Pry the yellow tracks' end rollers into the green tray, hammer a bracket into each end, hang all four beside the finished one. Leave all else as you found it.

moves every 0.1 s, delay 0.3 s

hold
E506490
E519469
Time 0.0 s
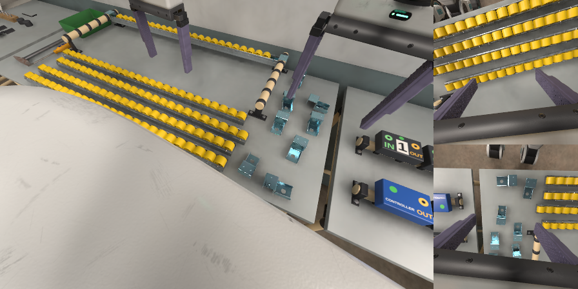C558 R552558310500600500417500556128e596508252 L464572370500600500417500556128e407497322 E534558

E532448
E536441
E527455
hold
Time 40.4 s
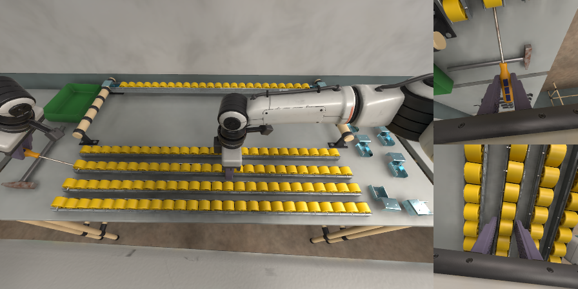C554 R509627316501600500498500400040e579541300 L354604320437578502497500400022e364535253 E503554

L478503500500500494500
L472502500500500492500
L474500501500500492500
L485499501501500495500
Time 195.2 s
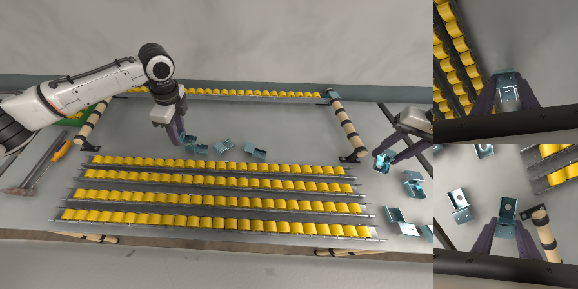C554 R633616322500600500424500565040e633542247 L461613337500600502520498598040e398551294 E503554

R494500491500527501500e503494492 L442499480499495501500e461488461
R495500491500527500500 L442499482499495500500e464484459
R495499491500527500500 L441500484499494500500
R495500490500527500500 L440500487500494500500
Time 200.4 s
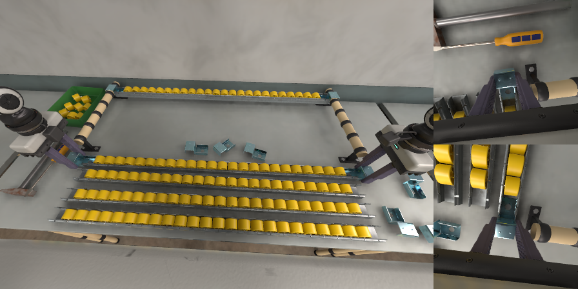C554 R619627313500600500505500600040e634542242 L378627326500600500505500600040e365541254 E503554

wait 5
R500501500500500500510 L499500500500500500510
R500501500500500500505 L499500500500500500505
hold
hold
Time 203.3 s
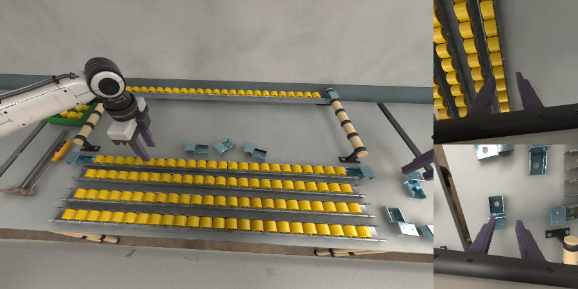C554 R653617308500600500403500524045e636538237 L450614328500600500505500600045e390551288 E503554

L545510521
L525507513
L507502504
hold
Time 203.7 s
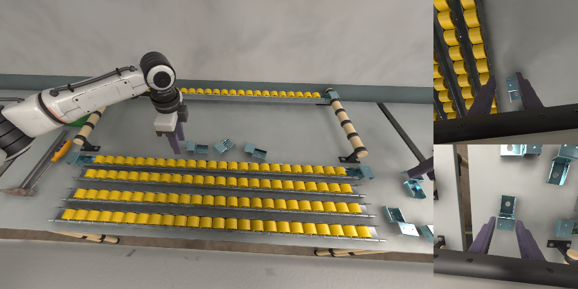C554 R655618308499600500401500515045e636538237 L473617336500600499505501600045e411554300 E503554

L499500500
R500500500500500500506 L499500500500500500506
L499500500
hold
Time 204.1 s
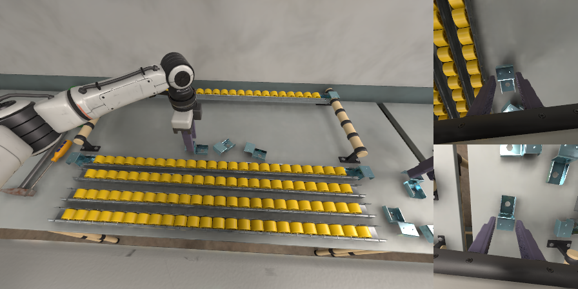C554 R655618308500600500401500515045e636538237 L477618339500600500505500600045e413555300 E503554

hold
hold
hold
R500503500 L500503500
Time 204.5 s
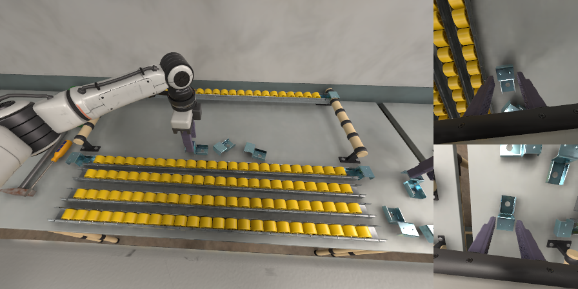C554 R655618308500600500401500515051e636538237 L477618339500600500505500600051e412555300 E503554

R500512500 L500511500
R499519500500499500500 L500519500e500505498
R499521500 L500521500
R500517500 L499517500
R501509500 L500509500
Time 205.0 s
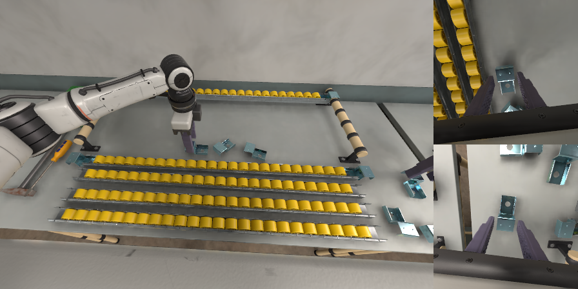C554 R655621308500600500401500515051e635539238 L477621339500600500505500600051e412556300 E503554

R500502500 L500502500
hold
L500500500
R500500500500500500460 L500500500500499500460
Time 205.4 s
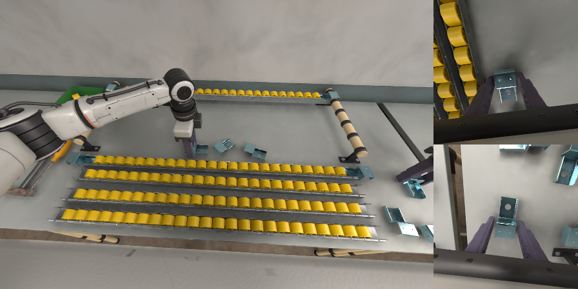C554 R655627308500600500401500514051e635541238 L476627339500600500505500600051e413558299 E503554

R500500500500500500460 L500500500500499500460
R500500500500500500460 L500500500500500500460
hold
R500500500500500500490
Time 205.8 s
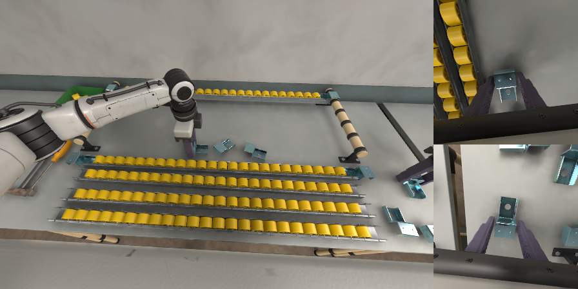C554 R655627308500600500401500514051e635541238 L476627338500600500504500600051e413558299 E503554

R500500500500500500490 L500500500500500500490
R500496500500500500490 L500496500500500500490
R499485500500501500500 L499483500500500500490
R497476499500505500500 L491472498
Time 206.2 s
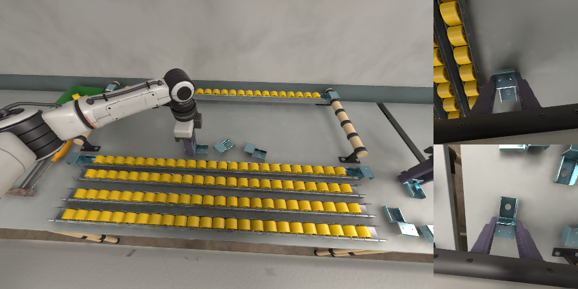C554 R655627308500600500401500514040e635541238 L476627339500600500504500600040e413558299 E503554

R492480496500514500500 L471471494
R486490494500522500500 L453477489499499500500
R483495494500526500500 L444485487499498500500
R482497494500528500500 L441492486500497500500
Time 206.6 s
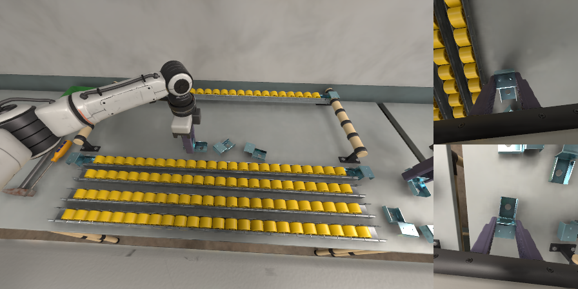C554 R654620308500600500402500520040e636538236 L473619338500600500505500600040e407554298 E503554

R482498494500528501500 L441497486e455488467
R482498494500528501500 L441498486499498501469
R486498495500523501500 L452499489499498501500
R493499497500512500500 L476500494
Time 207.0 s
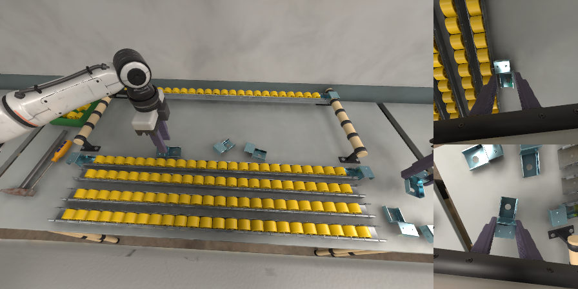C554 R647618305500600500417500556040e636536232 L449613332501600501501499600030e386550285 E503554

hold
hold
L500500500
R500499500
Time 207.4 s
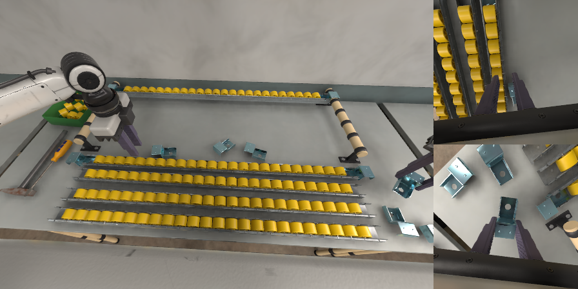C554 R642617304500600501435500576040e637535230 L433612328500600500500500600007e378547277 E503554

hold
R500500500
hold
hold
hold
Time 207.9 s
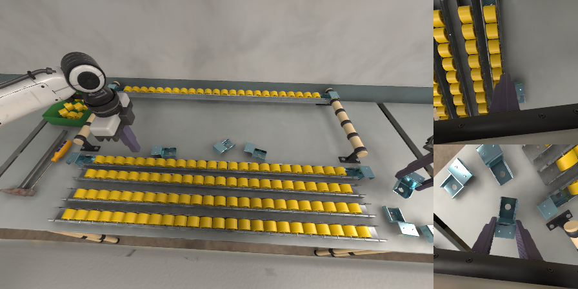C554 R642618303500600500434500576040e637535230 L433612328500600500500500600000e378547278 E503554

R499500500500501500500 L504500500500500500540
R496499499500507500500 L524500502500502500540
R492498497500515500500 L545501503500504500540
R487498495500521500500 L555501504500505500540
R484498494500526501500 L556500504500506500523
R482497494500528501500 L555500504500506500500
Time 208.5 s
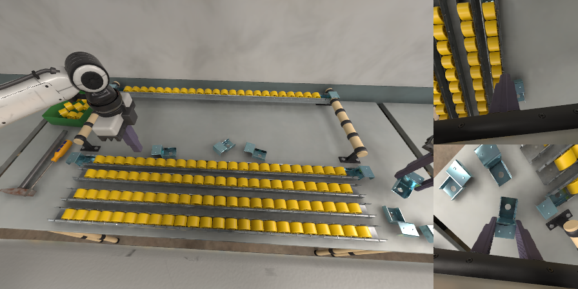C554 R641617303500600500440500580040e637534229 L440613329500600500502500600012e384549284 E503554

R482497494500528501500 L555501503500505499500
R482498494500528501500 L555501503501505499500e543501523
R483499494500527501500 L556500504501505499500
R487507495500521500500 L556500504501505500500
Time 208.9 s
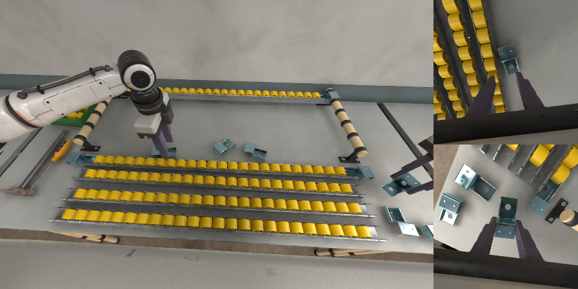C554 R634616301500600501475499597040e637532226 L465613331499600499510501599046e402553296 E503554

R492515496500514500500 L555501504500505500500
R496522498500507500500 L555501504500505499500
R499523499 L555501504501505499500
R500514500 L555501504501506499500
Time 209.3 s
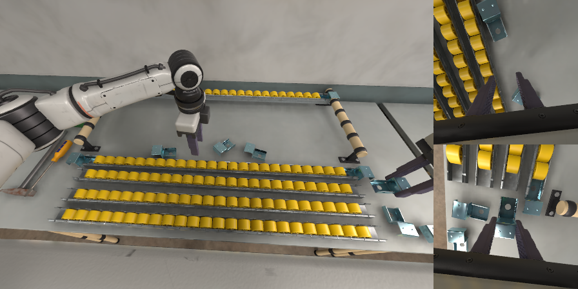C554 R628618298500600501510499600040e637532226 L489613332499600500517500598046e423553304 E503554

R500504501 L555503504501506499500
L554508504501505499500
L550512503501504500500
L531509502501503500500
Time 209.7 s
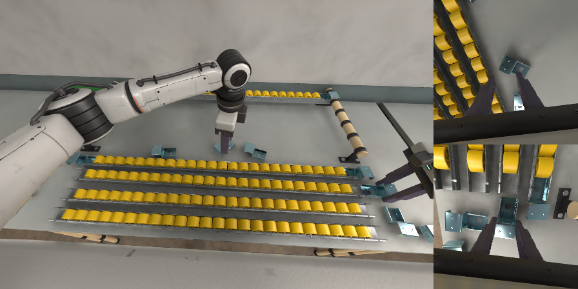C554 R627626298500600501514499599040e637534227 L513614334500600499526501597046e447552306 E503554

hold
hold
hold
L500501500500500499504
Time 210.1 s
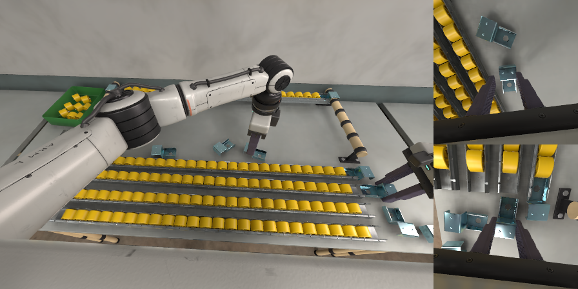C554 R627626298500600501514499599040e636534227 L530618335499600500531500595046e462551302 E503554

hold
hold
hold
L500501501
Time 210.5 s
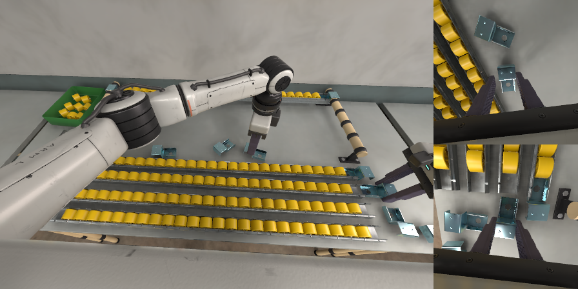C554 R627626298500600501514499599040e637534227 L529618335500600500531500595046e461551303 E503554

R499500500 L500510503500502500500
R498500500 L499519504500503500500
R494500500 L499521503500503500500
R492500500 L500519501500501499500
